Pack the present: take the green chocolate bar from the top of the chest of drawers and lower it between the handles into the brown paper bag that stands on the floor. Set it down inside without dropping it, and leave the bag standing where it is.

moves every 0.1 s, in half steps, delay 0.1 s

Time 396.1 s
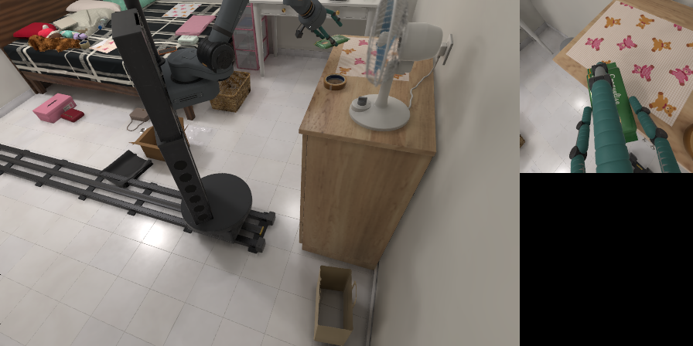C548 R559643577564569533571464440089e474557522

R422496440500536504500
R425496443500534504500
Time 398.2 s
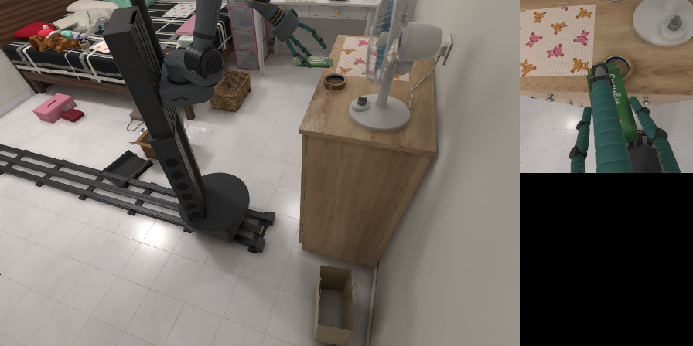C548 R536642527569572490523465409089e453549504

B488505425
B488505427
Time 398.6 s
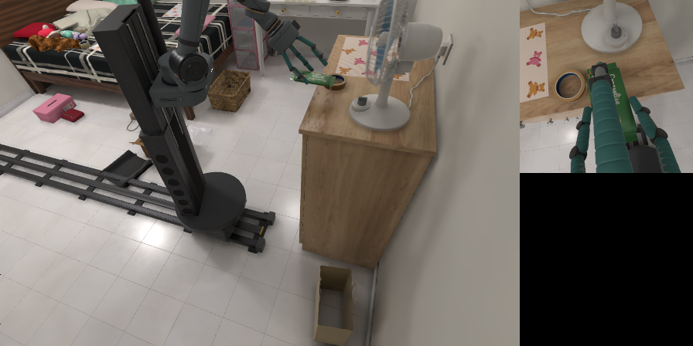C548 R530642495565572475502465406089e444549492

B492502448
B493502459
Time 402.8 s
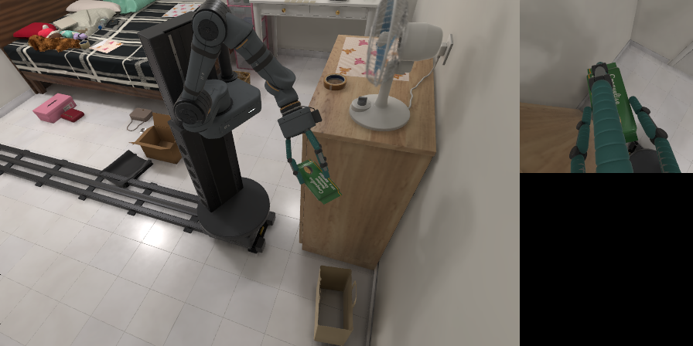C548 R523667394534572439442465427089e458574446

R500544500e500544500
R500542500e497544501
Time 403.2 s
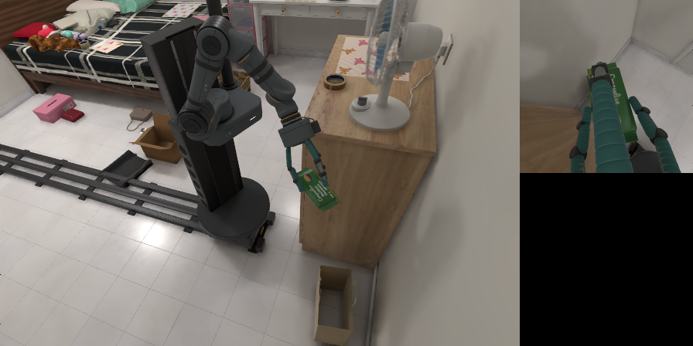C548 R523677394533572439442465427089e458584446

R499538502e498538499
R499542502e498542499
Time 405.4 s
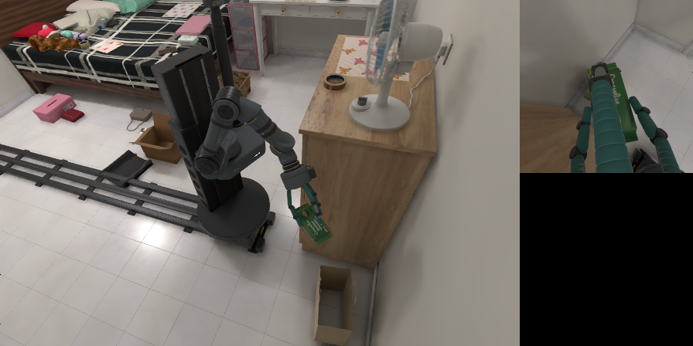C548 R523729394534572439442465427089e458636446

R500542500e497544501
R500538500e497542501
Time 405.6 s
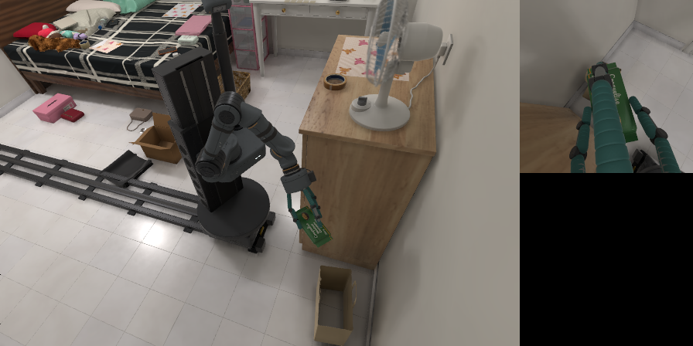C548 R523734394534572439442465427089e458641446

R499532502e496536500
R499526502e495532501
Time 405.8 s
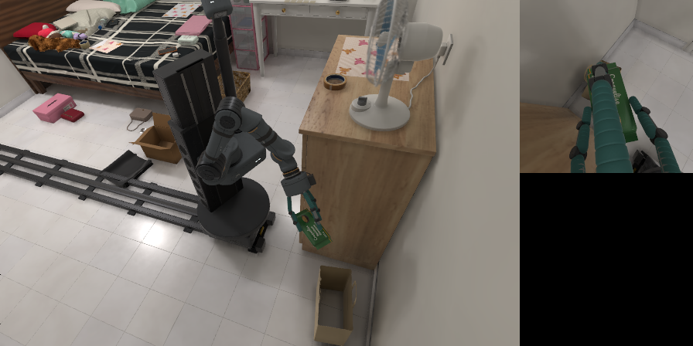C548 R523738394533572439442465427089e457645446

R500520500e496524500
R500512500e502516501
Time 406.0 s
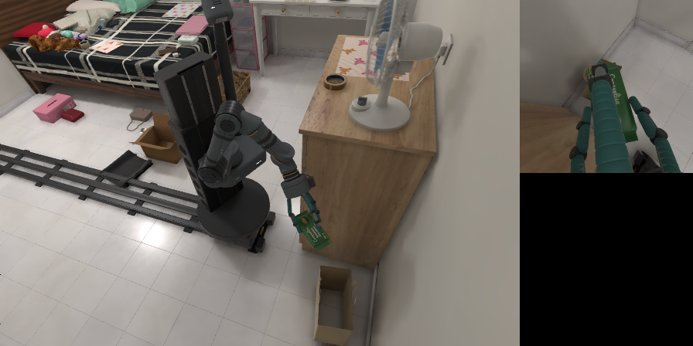C548 R523740394534572439442465427089e456648446

hold
hold
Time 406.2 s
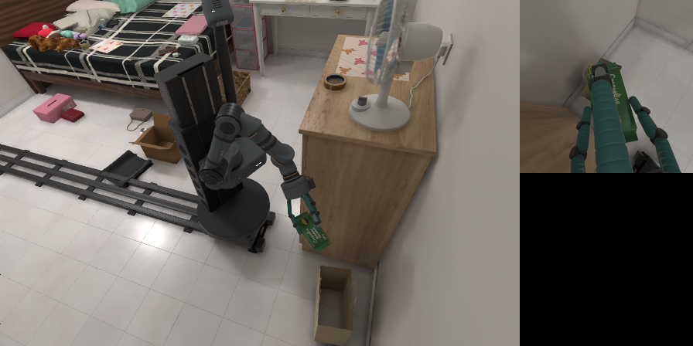C548 R523741394533572439441465427089e457649446

R500502500
hold
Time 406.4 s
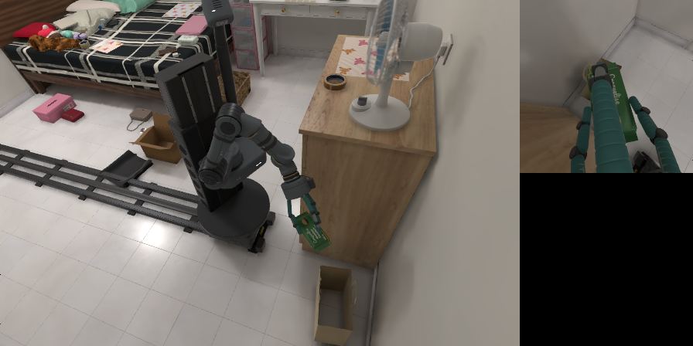C548 R523742394533572439442465427089e457649446

hold
hold
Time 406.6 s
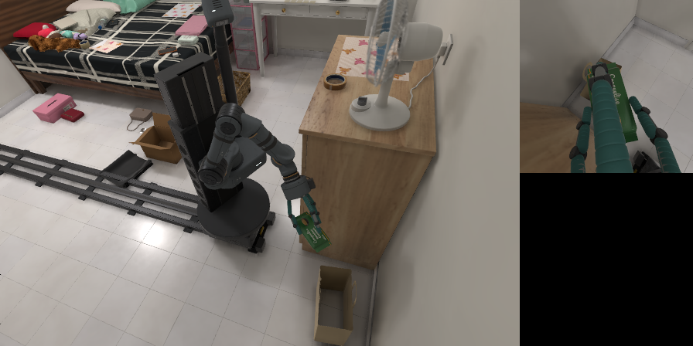C548 R523742394534572439442465427089e457649446

R501500498
R504500493500502500500
R508500486502506501500
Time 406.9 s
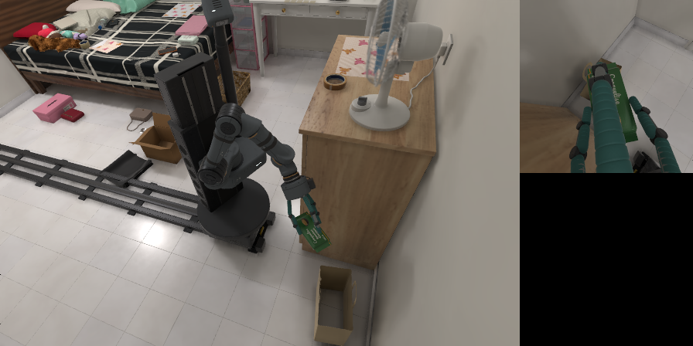C548 R524742393533572439441465427089e457649446

R514498478503510502500
R520500470504512500500
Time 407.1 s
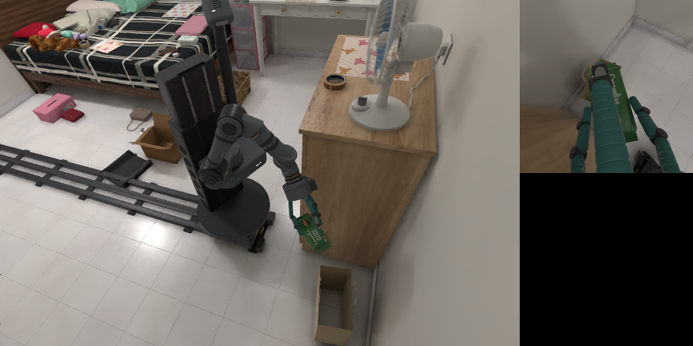C548 R525742391530573439439466429089e460649445

R524502461504514500500
R526502453506518501500
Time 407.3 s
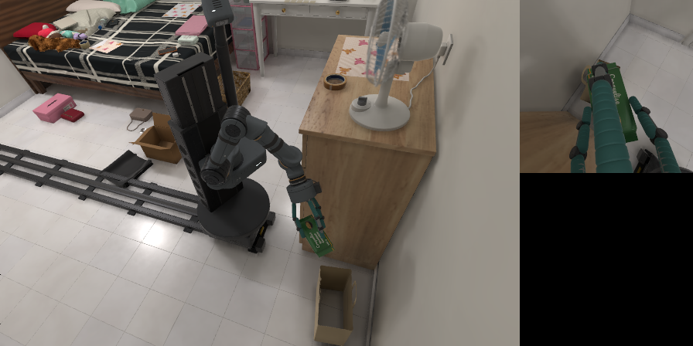C548 R528742386527574439435467431089e464650443

R530504448509522501500
R534508441509526501500
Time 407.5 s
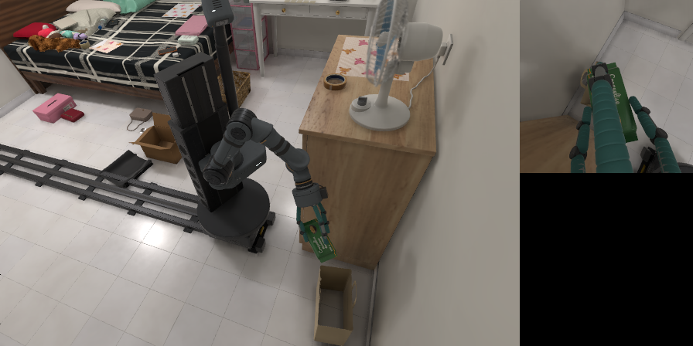C548 R531742381521577440430469436089e470652440

R532516435510530499500
R533522434510532499500
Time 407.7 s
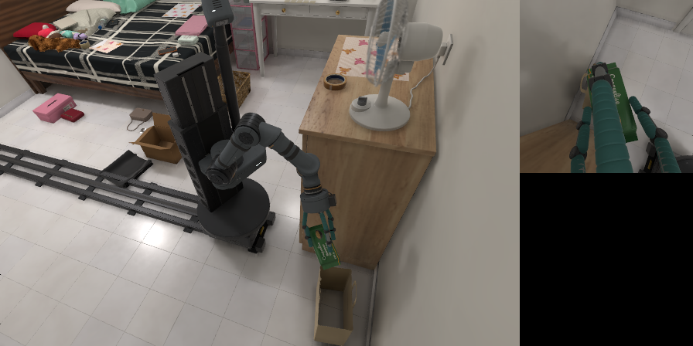C548 R534744374514580442423472443089e477655436

R532528435511532497500
R531534442514532497500
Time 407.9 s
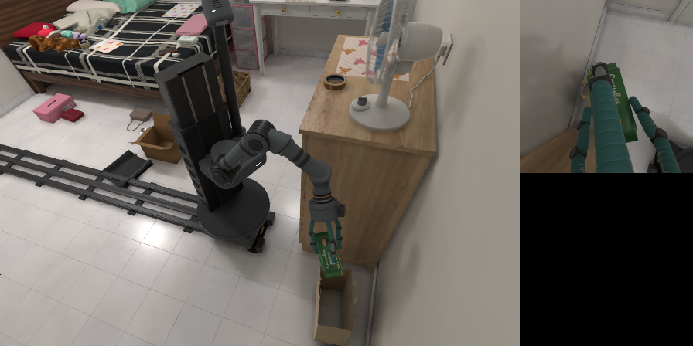C548 R538747367507583445416474451089e486660431

R528540447514530497500
R528546454512528496500
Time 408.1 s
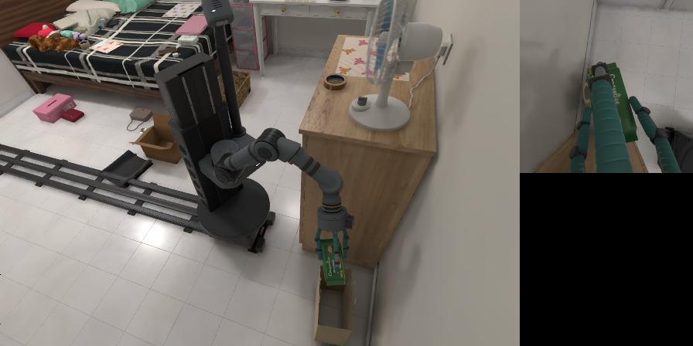C548 R541752361501586450411478460089e493666426

R527548463510528495500
R527548472511524493500
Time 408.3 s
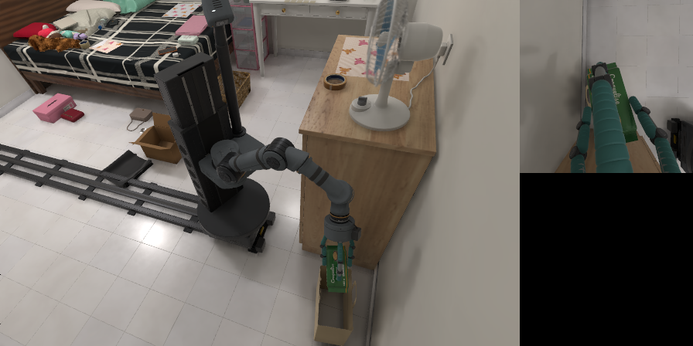C548 R544757357497589454407481469089e499673422

R526550476511520493500
R525546482510518495500
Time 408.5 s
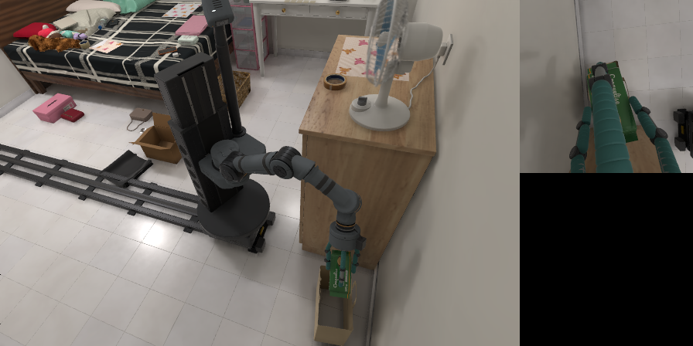C548 R546763354496591459404485476089e504680418

R523540488509514494500
R522532495506510494500
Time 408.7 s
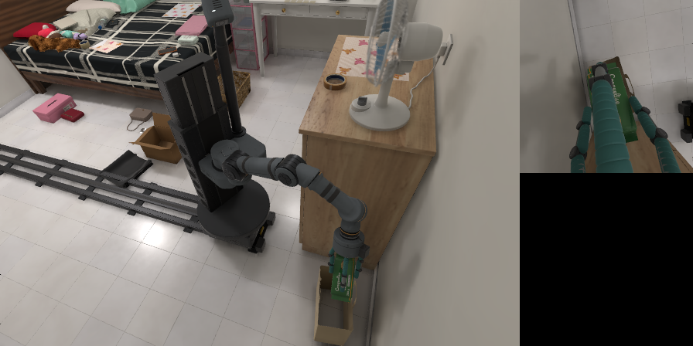C548 R549767353495593463403488481089e508686416

R516524496505508496500
R513518498504504498500
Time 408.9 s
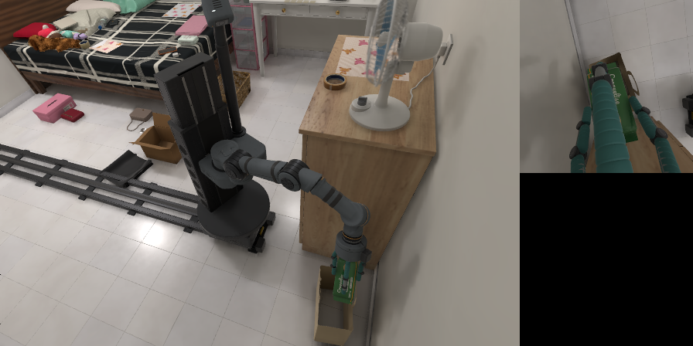C548 R551770353496594465402489484089e510690415

R505510499502502497500
hold
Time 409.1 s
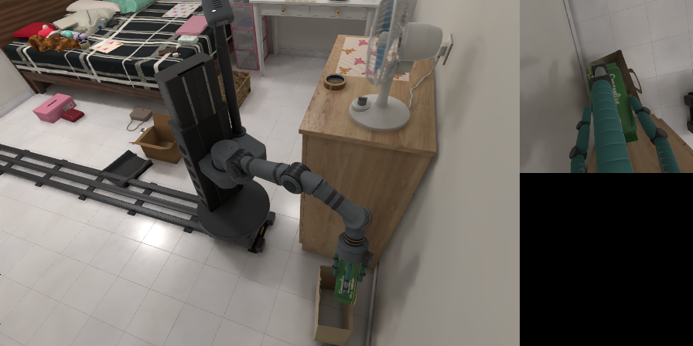C548 R552772352496594466402490485089e510692415

hold
hold
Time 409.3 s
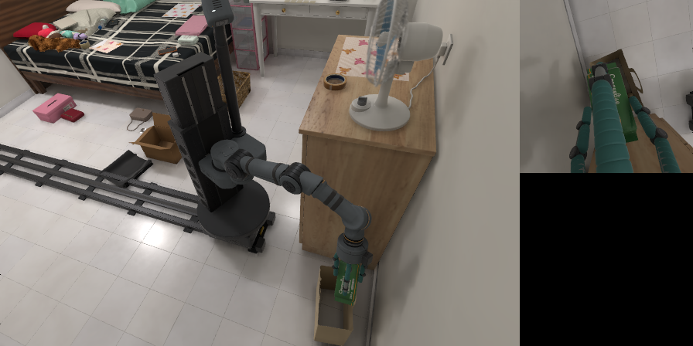C548 R552771352497594466402491485089e510691414

hold
hold
R489518495501504503500
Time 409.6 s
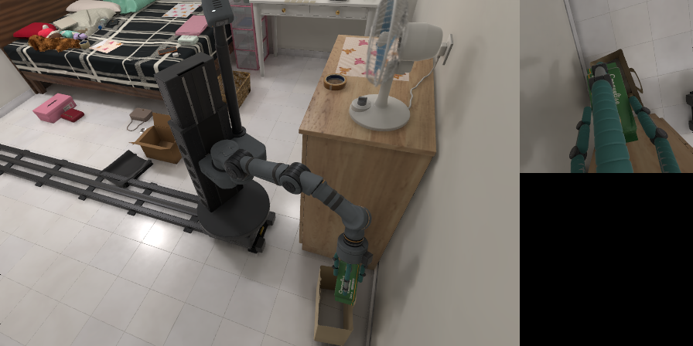C548 R552771352497594466402491485089e510691414

R477538491501508503500
R471558487500510500500
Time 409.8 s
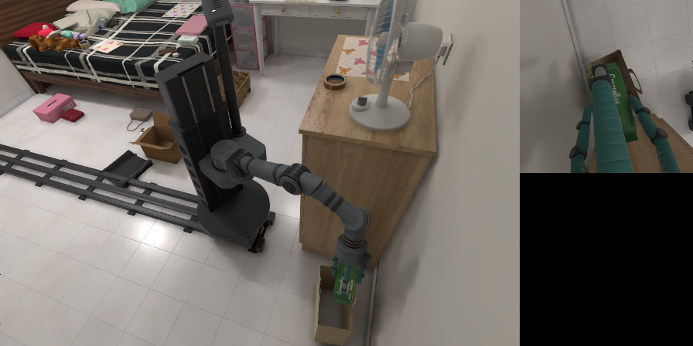C548 R549776351494594466401490488089e510693413

R471568487500510500500
R478570489500508500500
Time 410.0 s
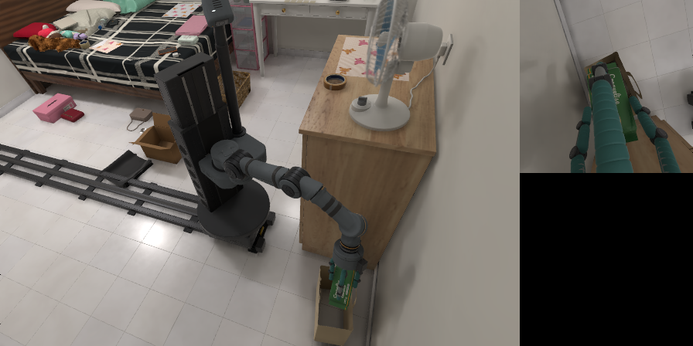C548 R546783350493594467401490492089e509697412

R485564493500506500500
R492548498
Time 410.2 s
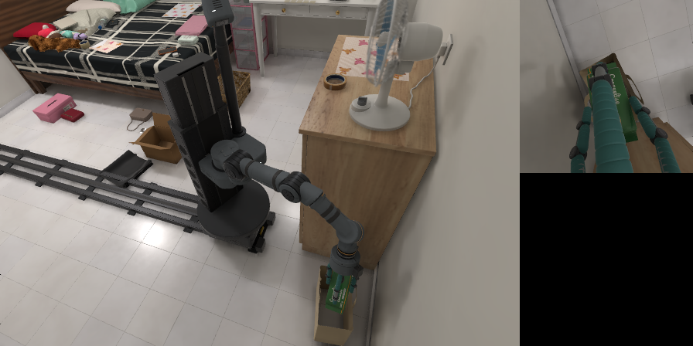C548 R544790349492594467401489494089e509701410

R498534499
R500518500
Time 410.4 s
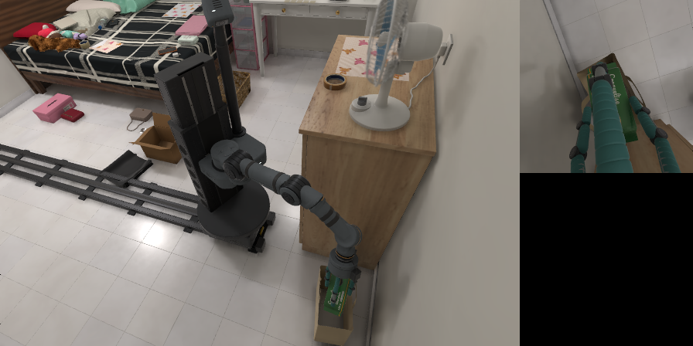C548 R544794349492594467401490495089e509703410

R500506500
hold
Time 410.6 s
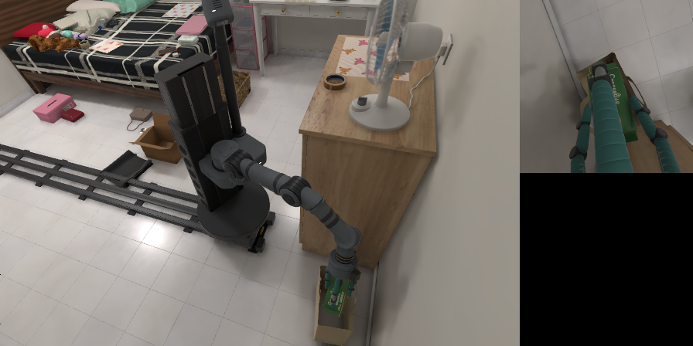C548 R544795349492594467401490495089e509704410

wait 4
R501498503
hold
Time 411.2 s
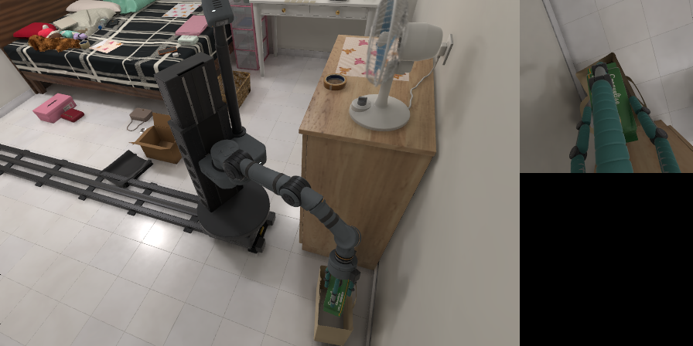C548 R544795349492594467401490495089e509704410

hold
hold
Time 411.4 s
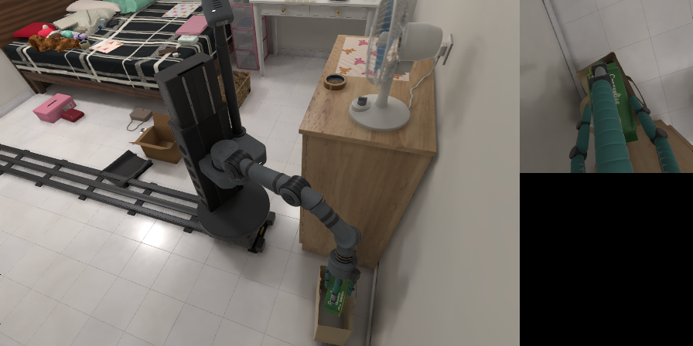C548 R544795349492594467401490495089e509703410

R500502500
R500508500e498512499
R500516500e498520499
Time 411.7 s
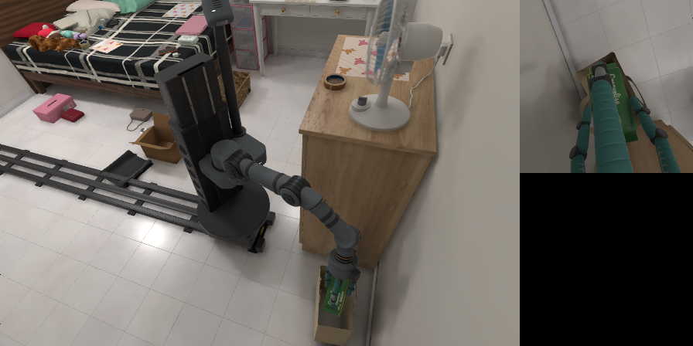C548 R544795349492594467401490495089e509704410

R500524500e500526500
R501528498e500532500
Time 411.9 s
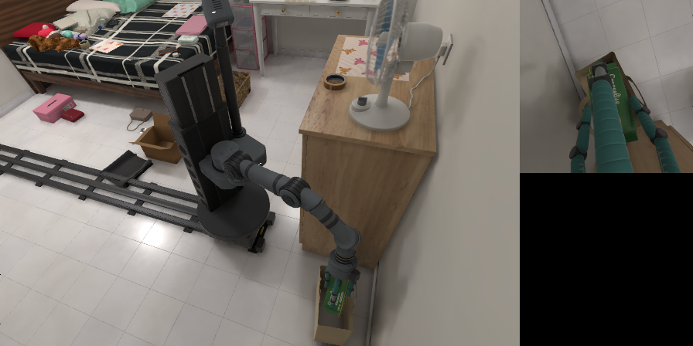C548 R544798349492594467401490495089e509707410

R500538500e500540500
R498544499e500546500
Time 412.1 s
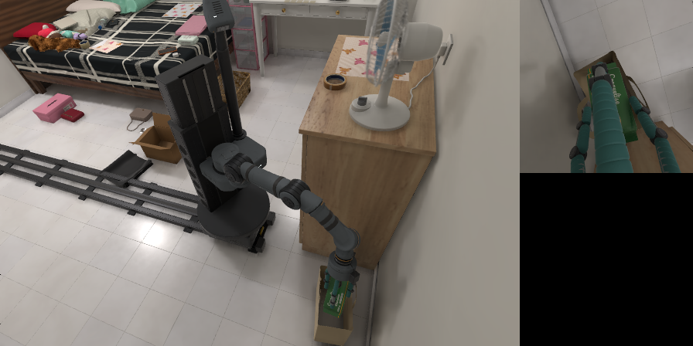C548 R544802349492594467401490495089e509712410

R500552500e500550500
R500558500e503554499
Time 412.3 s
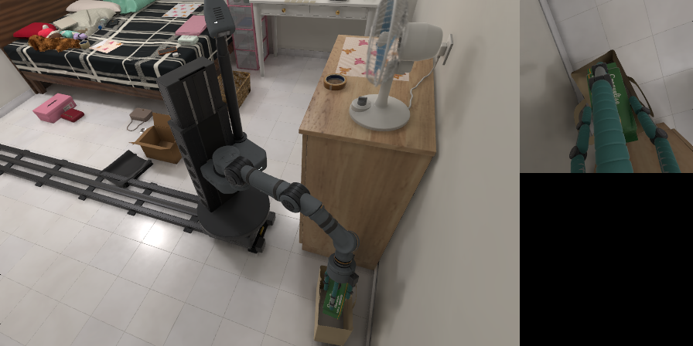C548 R544807349492594467401490495089e509717410

R500554500e502552501
R500546500e500548500
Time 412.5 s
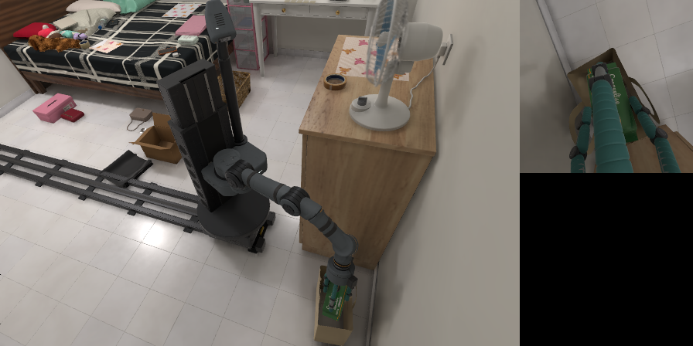C548 R544814349492594467401489495089e509723410

R500542500e500546500
R500544500e500544500
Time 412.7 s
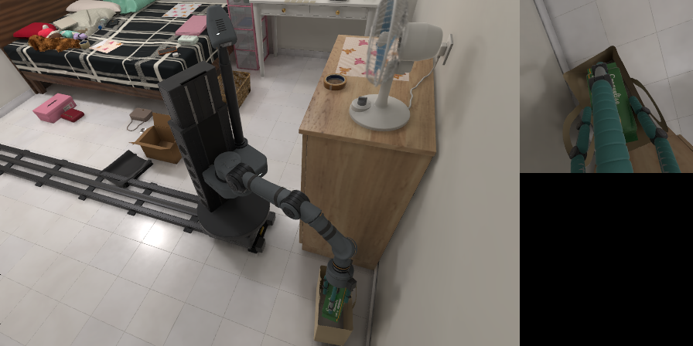C548 R544819349492594467401490495089e509728410

R500542500e502544501
R500544500e502544501
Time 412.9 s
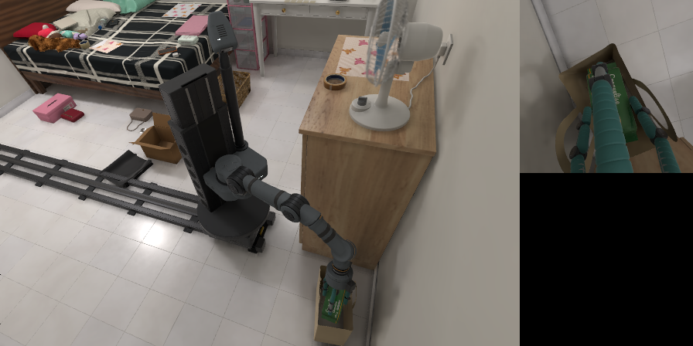C548 R544823349492594467401490495089e509733410

R500544500e500546500
R500544500e500546500
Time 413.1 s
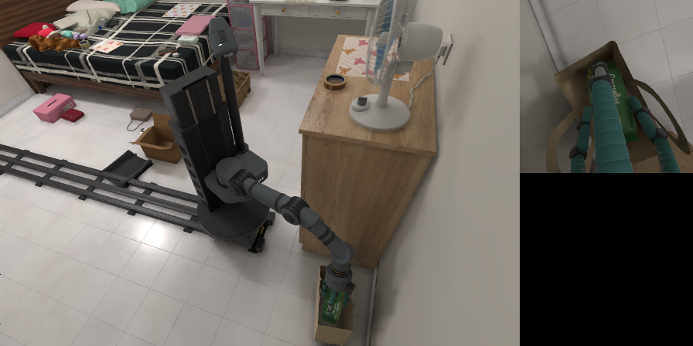C548 R544828349492594467401490495089e509738410

R500544500e500546500
R500544500e502544501
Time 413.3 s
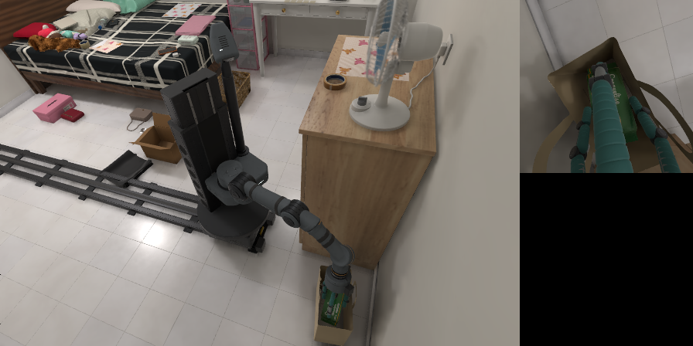C548 R544833349492594467401490495089e509743410

R500544500e502544501
R500548500e500548500
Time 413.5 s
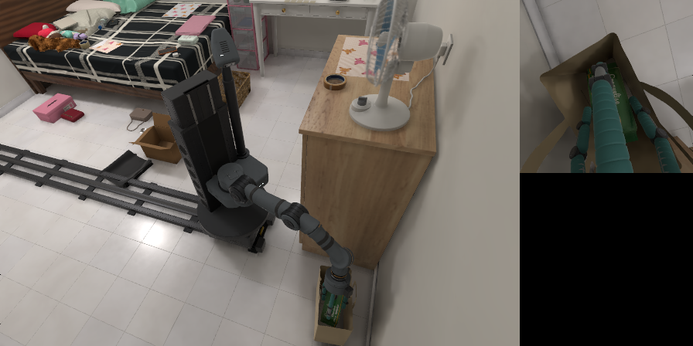C548 R544838349492594467401490495089e509748410

R500546500e500548500
R500542500e500544500
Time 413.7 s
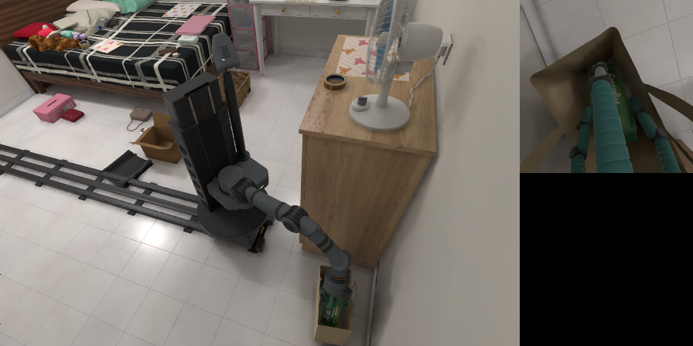C548 R544844349492594467401490495089e509753410

R500542500e500544500
R500546500e500546500
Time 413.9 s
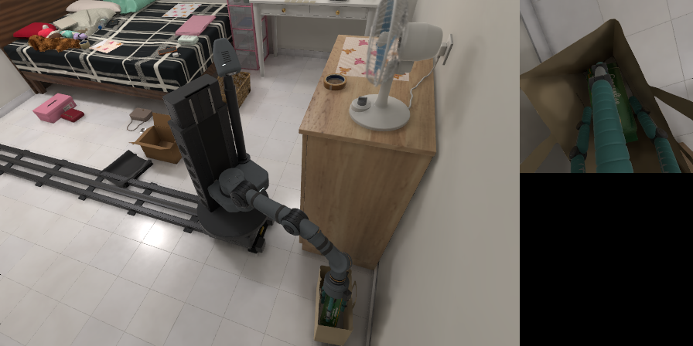C548 R544848349492594467401490495089e509758410

R500546500e502546501
R500546500e502546501
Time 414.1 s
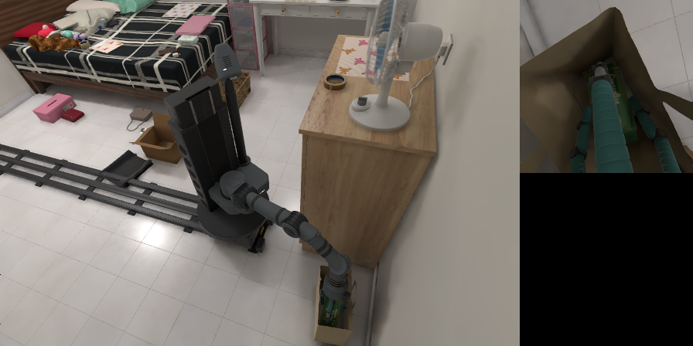C548 R544854349492594467401490495089e509763410

R500542500e500544500
R500542500e500544500
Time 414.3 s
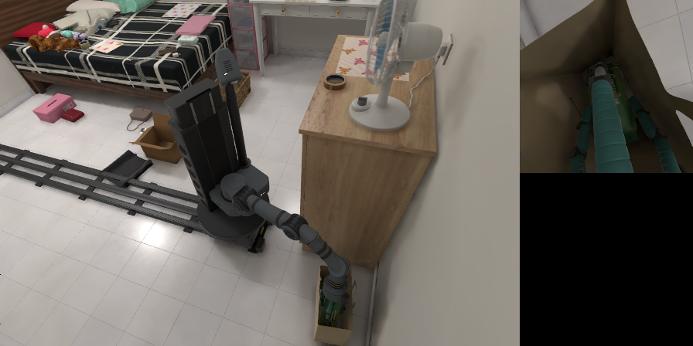C548 R544859349492594467401490495089e509768410

R500540500e500542500
R499536502e499538502
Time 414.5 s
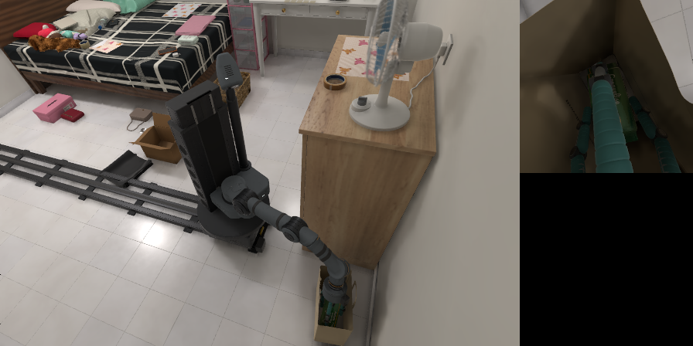C548 R544863349492594467401490495089e509773410

R500526500e500528500
R500518500e500520500
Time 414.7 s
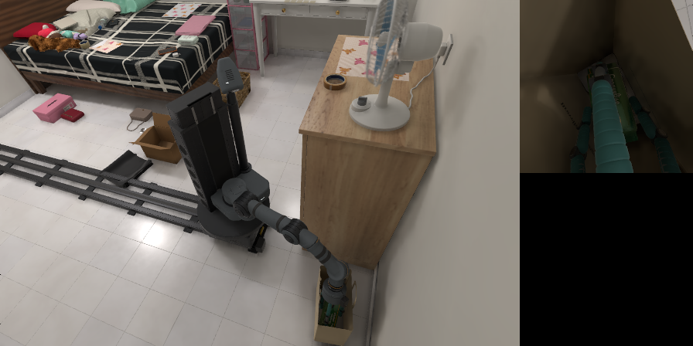C548 R544867349492594467401490495089e509776410

R500510500
hold
